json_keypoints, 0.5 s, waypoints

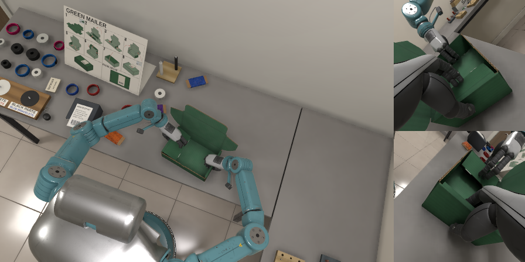R 518 -118 19, 0 0 -100, -4 100 0, 3, tips 15 37 123, 22 54 124, 5 55 121. L 503 81 62, 1 -10 -99, -12 99 -10, 51, tips 15 -14 124, 21 -80 126, 5 -80 125. Base. Camera 146 -209 1381, 32 17 -93, 58 -81 5
{"right": {"points": [518.5, -117.7, 139.4, 518.9, -129.0, 19.4, 517.9, -106.0, 19.4], "thumb": [15.0, 36.8, 123.1], "index": [21.7, 54.3, 123.9], "middle": [4.7, 55.5, 121.3]}, "left": {"points": [501.0, 93.3, 181.8, 498.6, 116.1, 58.8, 506.9, 46.3, 66.0], "thumb": [14.7, -14.1, 124.3], "index": [21.2, -79.6, 125.6], "middle": [4.8, -79.6, 125.3]}, "base": [0.0, 0.0, 0.000]}

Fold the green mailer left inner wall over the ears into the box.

{"right": {"points": [518.2, -118.3, 135.3, 518.5, -128.0, 15.3, 517.6, -108.0, 15.3], "thumb": [22.0, 66.8, 109.1], "index": [19.7, 35.3, 113.9], "middle": [4.7, 42.5, 112.3]}, "left": {"points": [503.3, 80.3, 176.9, 499.2, 115.3, 56.9, 507.5, 45.2, 56.9], "thumb": [14.8, -14.7, 123.9], "middle": [3.8, -79.6, 125.3]}}
